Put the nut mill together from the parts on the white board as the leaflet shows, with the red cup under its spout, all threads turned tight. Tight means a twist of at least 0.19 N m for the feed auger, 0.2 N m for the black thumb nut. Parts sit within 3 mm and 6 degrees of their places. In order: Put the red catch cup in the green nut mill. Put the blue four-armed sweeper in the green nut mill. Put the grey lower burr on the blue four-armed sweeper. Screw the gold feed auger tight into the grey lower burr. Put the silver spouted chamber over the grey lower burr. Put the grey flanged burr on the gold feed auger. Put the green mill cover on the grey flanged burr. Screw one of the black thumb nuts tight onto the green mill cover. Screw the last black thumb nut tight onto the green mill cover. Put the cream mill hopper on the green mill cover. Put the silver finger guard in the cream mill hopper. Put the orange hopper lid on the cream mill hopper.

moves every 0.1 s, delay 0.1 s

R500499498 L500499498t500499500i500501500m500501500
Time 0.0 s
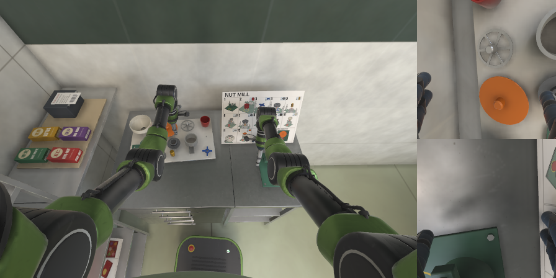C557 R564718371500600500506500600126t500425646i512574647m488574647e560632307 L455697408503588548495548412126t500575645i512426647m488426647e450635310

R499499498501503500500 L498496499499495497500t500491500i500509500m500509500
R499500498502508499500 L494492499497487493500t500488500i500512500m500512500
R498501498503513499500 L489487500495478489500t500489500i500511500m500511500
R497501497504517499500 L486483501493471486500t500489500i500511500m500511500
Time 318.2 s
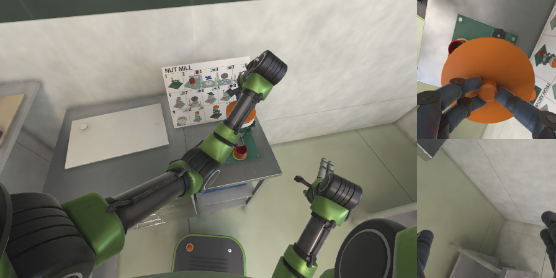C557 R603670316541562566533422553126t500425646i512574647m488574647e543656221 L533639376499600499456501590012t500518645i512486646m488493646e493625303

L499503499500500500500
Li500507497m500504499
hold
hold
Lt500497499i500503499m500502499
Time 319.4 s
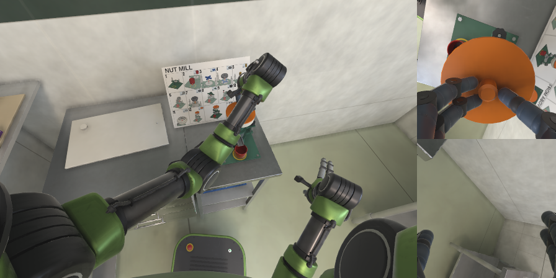C557 R603670316541562566533422553126t500425646i512574647m488574647e543656221 L533640376499600499456501590024t500524645i512480646m488486646e492625303

Lt500506500
Li500499500
Lt500500501
Lt500497500
Lt500496500
Lt500495500
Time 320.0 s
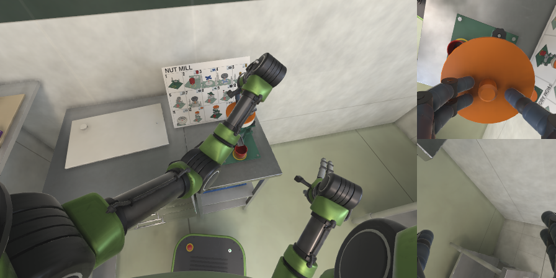C557 R603670316541562566533422553126t500425646i512574647m488574647e543656221 L533640376499600499456501590036t500530645i512477646m488477646e492625303

Lt500499500
Lt500496499i500503499m500504499
L498497498t500492498i500507499m500507499
L498493498t500490497i500508498m500508498
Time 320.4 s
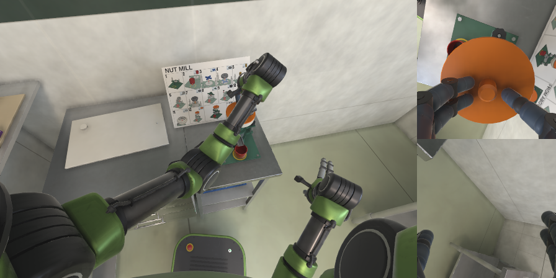C557 R603670316541562566533422553126t500425646i512574647m488574647e543656221 L533640376499600499456501590031t500526645i512478646m488478646e492625303

L498486499i500505499m500505499
L499480499t500504502i500494501m500494501
L493477503t500515503i500485502m500485502
L483479509t500524503i500476502m500478502
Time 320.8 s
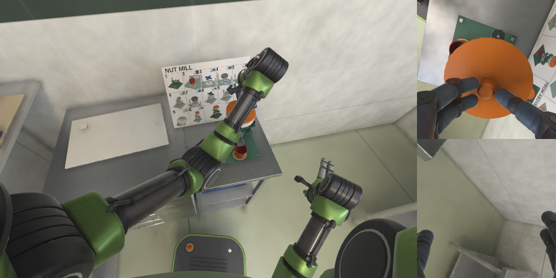C557 R603670316541562566533422553126t500425646i512574647m488574647e543656221 L533635376499600499456501590023t500521644i512481645m488481645e493624304

L471481517t500526501i500474501m500474501
L461483524
L453486528
L449491531
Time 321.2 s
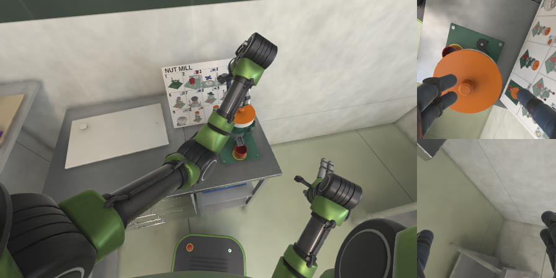C557 R603670316541562566533422553126t500425646i512574647m488574647e543656221 L523629383499600499456501590076t500548646i512455647m488455647e490622309

L449496531
L452500529
L458501525
L465502521
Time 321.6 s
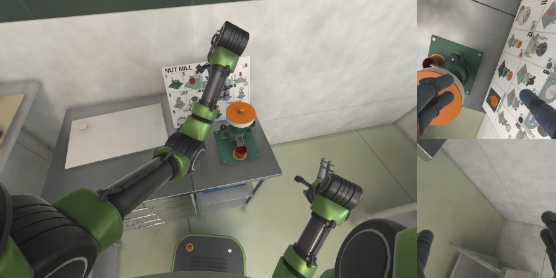C557 R603670316541562566533422553126t500425646i512574647m488574647e543656221 L505628394499600498456501590080t500549646i512453647m488453647e482621315

L475501515
L486501507
hold
L498499499
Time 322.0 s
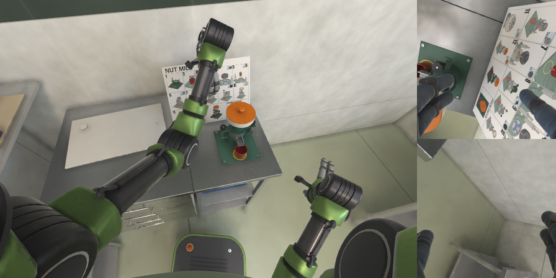C557 R603670316541562566533422553126t500425646i512574647m488574647e543656221 L497628399499600499456501590080t500549646i512452647m488453647e477620318

hold
hold
hold
hold
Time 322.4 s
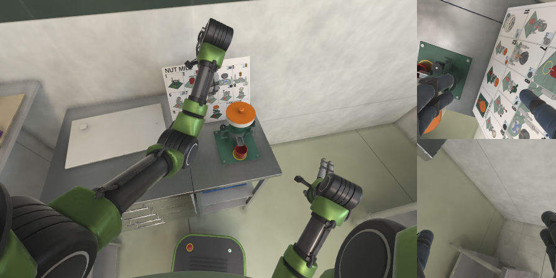C557 R603670316541562566533422553126t500425646i512574647m488574647e543656221 L497628399499600499456501590080t500549646i512452647m488453647e476620318

hold
hold
hold
hold
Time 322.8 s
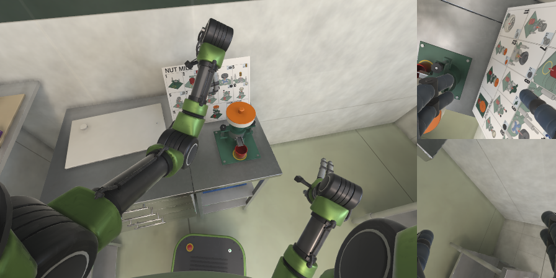C557 R603670316541562566533422553126t500425646i512574647m488574647e543656221 L497628399499600499456501590080t500549646i512452647m488453647e476620318

done
